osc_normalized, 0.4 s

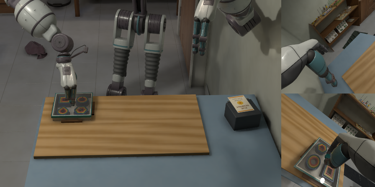R 634 -110 849, 1 1 -100, 92 39 1, 7, tips 21 38 153, 24 76 154, 9 55 79. L 711 441 1279, 0 0 -100, -100 0 0, 119, tips 21 13 152, 30 -130 154, 6 -130 154. Base. Camera 2160 613 2077, -79 -21 -58, -27 96 1

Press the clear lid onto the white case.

[0.000, -0.004, 0.106, 0.000, 0.000, 0.000, 0.88, -0.015, -0.118, 0.030, -0.018, 0.104, 0.029, 0.000, -0.003, 0.001, 0.000, 0.000, 0.000, 0.000, 0.000, 0.000, -1.00, 0.000, 0.000, 0.000, 0.000, 0.000, 0.000, 0.000, 0.000, 0.000, 0.000, 0.000, 0.000]
